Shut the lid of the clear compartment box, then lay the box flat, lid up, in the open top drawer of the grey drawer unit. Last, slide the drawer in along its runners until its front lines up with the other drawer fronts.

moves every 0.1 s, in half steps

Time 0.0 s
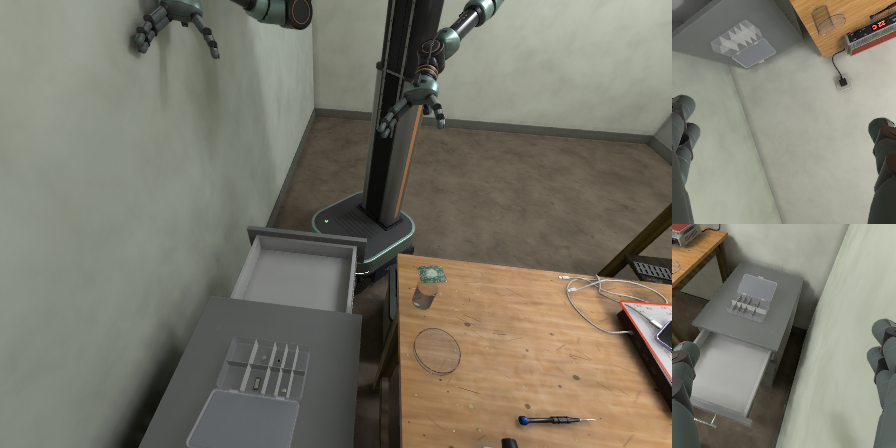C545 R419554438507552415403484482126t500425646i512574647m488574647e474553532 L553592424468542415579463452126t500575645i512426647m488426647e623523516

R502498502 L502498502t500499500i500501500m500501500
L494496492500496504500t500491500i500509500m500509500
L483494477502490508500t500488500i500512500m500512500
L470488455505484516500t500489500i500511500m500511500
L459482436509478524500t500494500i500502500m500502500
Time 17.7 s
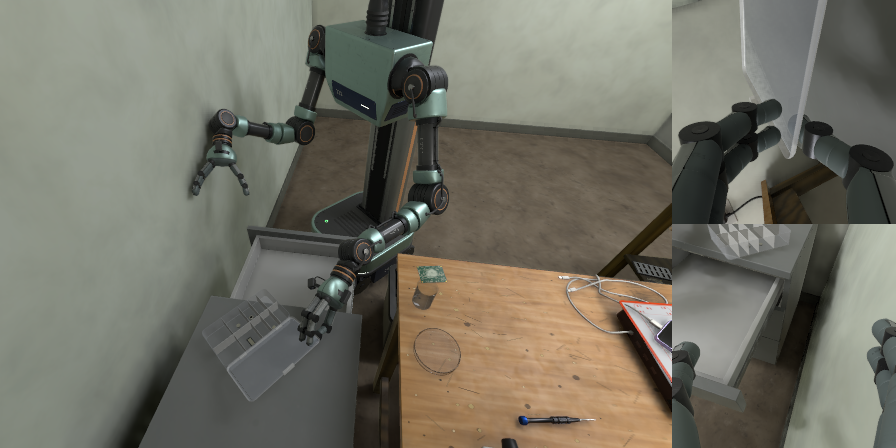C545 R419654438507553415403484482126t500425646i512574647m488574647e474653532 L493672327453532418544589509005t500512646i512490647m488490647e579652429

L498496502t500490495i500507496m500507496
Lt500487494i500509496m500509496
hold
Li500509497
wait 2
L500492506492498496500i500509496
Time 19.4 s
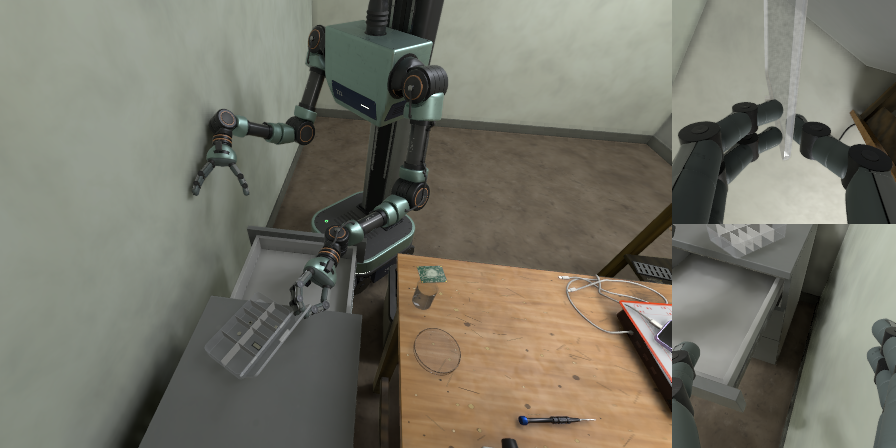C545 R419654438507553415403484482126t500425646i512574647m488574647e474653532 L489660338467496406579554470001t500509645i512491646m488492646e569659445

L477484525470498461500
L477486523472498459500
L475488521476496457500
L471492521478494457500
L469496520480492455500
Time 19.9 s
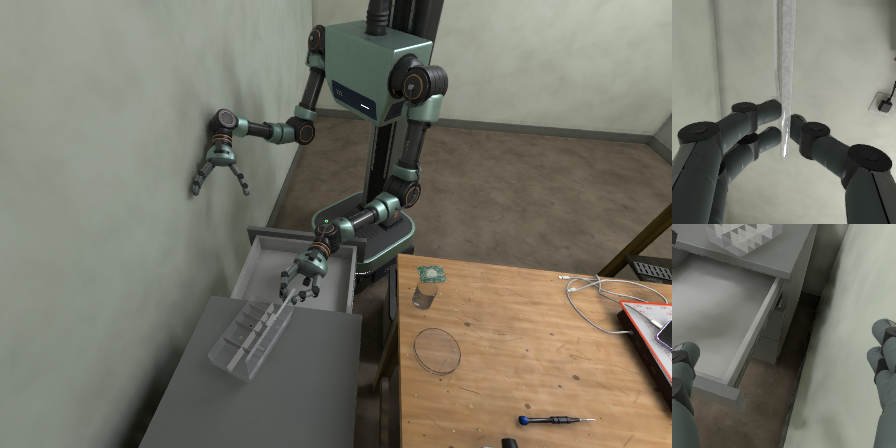C545 R419654438507553415403484482126t500425646i512574647m488574647e474653532 L481657345466484407593506465000t500509644i512491646m488492646e563660449

L469500518482494455500
L469504516484496455500i500511496m500508497
L469508514486498453500
L469512512488502453500
L469514512488504453500
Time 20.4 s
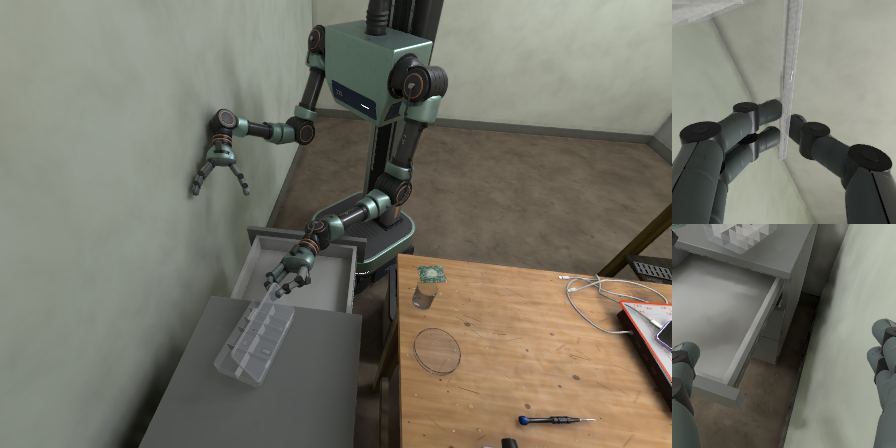C545 R419654438507552415403484482126t500425646i512574647m488574647e474653532 L473658348463486408588464470000t500509644i512491647m488491646e557660451

L471514511488506453500t500491496m500510496
L473518511488506451500
L474520509488504453500
L476522509488504453500
L478522509490504456500
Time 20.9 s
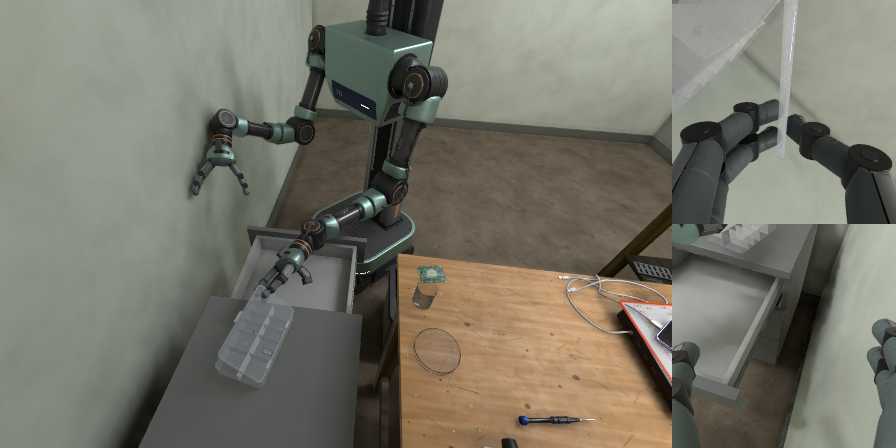C545 R419654438507553415403484482126t500425646i512574647m488574647e474653532 L465664351454495411561425473000t500509644i512492647m488491647e554660452

L486516507492502466500
L490510504495502476500
L496504502497502488500
hold
hold
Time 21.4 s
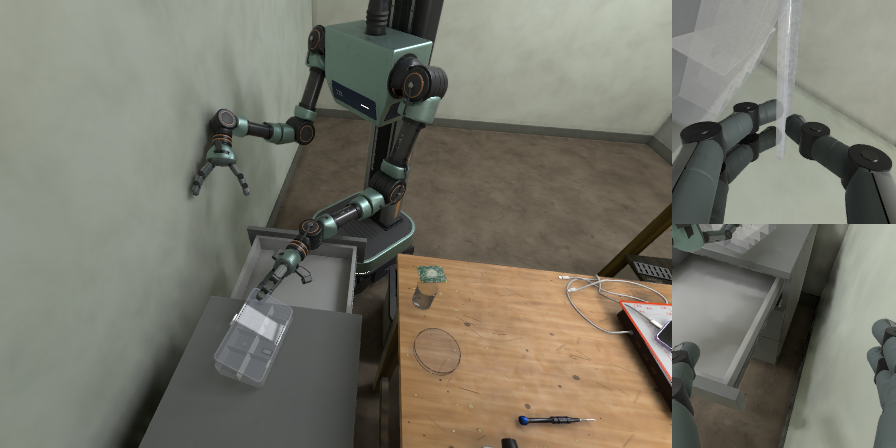C545 R419654438507552415403484482126t500425646i512574647m488574647e474653532 L461668352452502413541412475000t500508644i512491647m488491647e552660452

hold
L500500502t500496499i500505498m500505498
Lt500501500i500501500m500501500
Lt500502500i500498500m500499500
L500498502t500503500i500497500m500497500
L502498506t500503500i500496500m500496500
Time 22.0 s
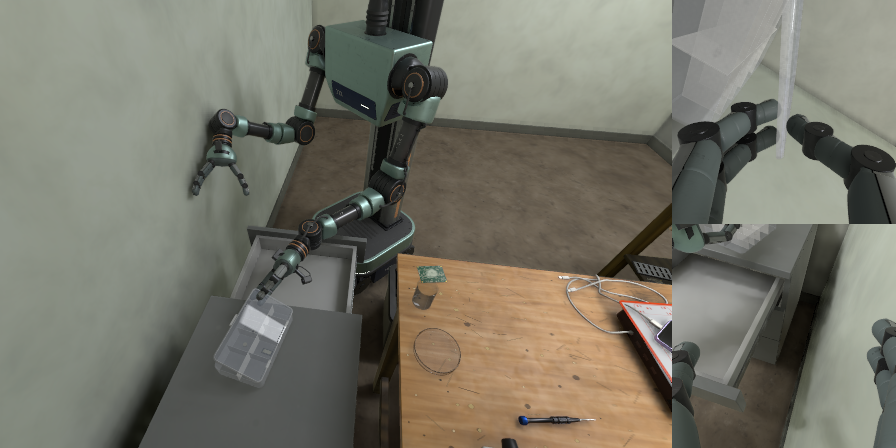C545 R419654438507553415403484482126t500425646i512574647m488574647e474653532 L461668352452502413541412475005t500511644i512489647m488489647e552660452

L505498512502498498500t500506500i500494499m500494499
L507498522504498498500t500504501
L509494530506500498500t500503501i500497500m500497500
L512494537512498499500t500502501
L514492539514498499500
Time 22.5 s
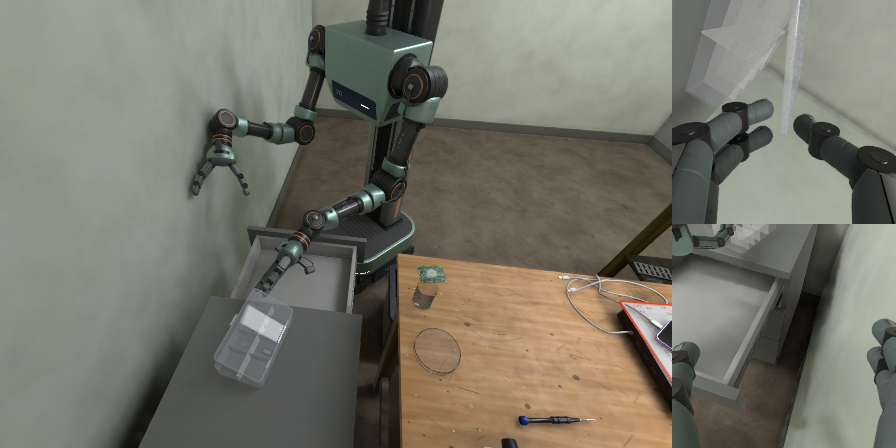C545 R419654438507552415403484482126t500425646i512574647m488574647e474653532 L463668359453509412540414470015t500516645i512484647m488484647e554661458

L512492533512498499500
L509492522508498500500
L507496512
L502498504502500502500
hold
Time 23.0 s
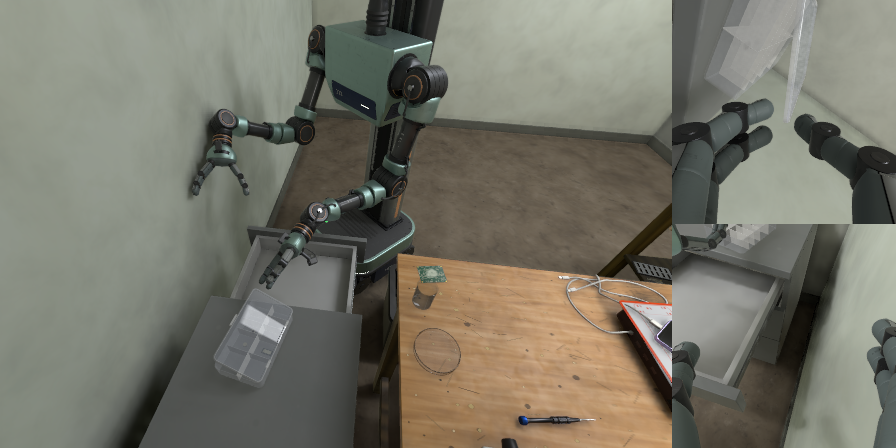C545 R419654438507552415403484482126t500425646i512574647m488574647e474653532 L465667364454514412541416465016t500517645i512484647m488484647e556662463

hold
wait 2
L500490498508496510500t500508500i500492500m500492500
L498482496521490521500t500517500i500484500m500484500
L496472494534484536500t500524500i500476500m500477500
L496466492542480548500t500527500i500473500m500473500
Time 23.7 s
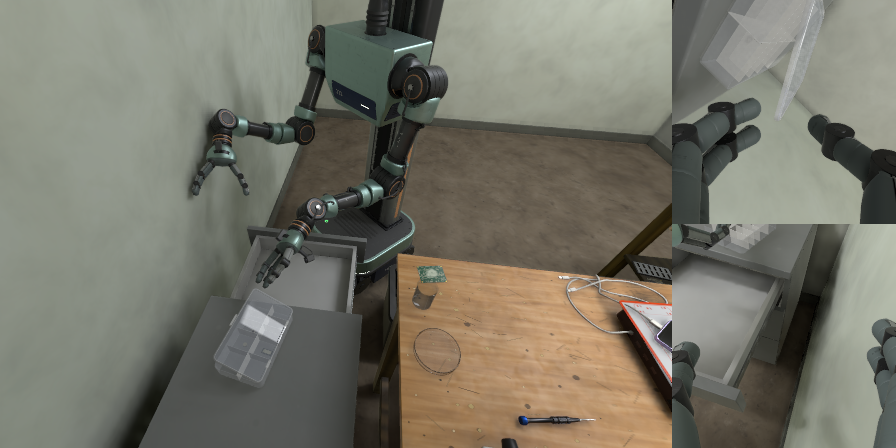C545 R419654438507552415403484482126t500425646i512574647m488574647e474653532 L464664362457520412556430457043t500531646i512471647m488471647e553661462

L496462490549478556500t500527500i500472500m500472500
L495458486553474560500t500528499i500472499m500472499
L493458480553470562500t500528499i500476500m500476500
L489464475551468560500t500519500m500485500
L486466467549466556500t500511499i500489499m500489499
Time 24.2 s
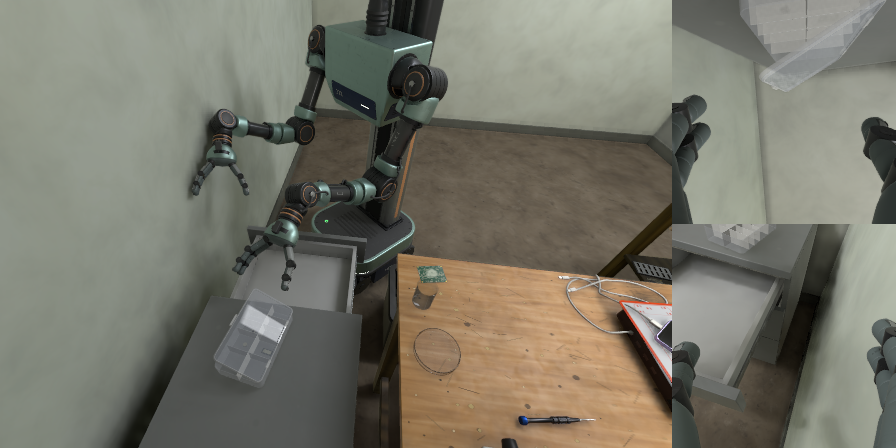C545 R419654438507552415403484482126t500425646i512574647m488574647e474653532 L462655358463539416591495458124t500573646i512432647m488432647e544657452

L486466461549462556500t500503500
L486468459547458556500
L486470455547456556500
L482476449545456554500t500499500i500499500m500499500
L479484443540456550500
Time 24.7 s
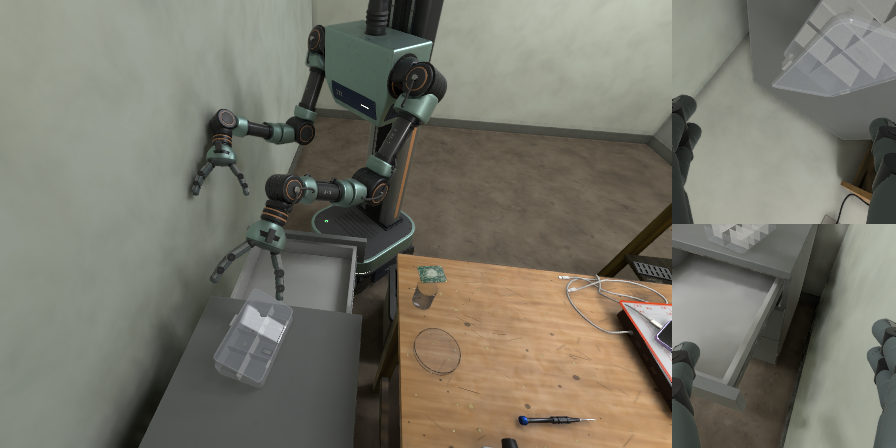C545 R419654438507553415403484482126t500425646i512574647m488574647e474653533 L458648345470557424584553506126t500576646i512426647m488426646e533645435

L479492437538454548500
L477496433538452548500
L477498437534454544500
L479502443532458541500
L482512459524470531500
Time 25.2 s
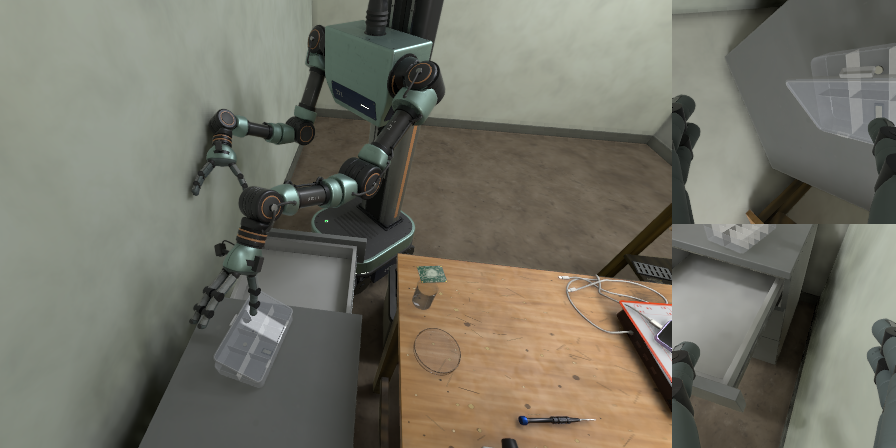C545 R419654438507553415403484482126t500425646i512574647m488574647e474653532 L452648327474570433542571557126t500575646i512426647m488426647e524625419

L483520475517480521500
L486530491509490512500
L488534501502496504500
L490536506
L490532506
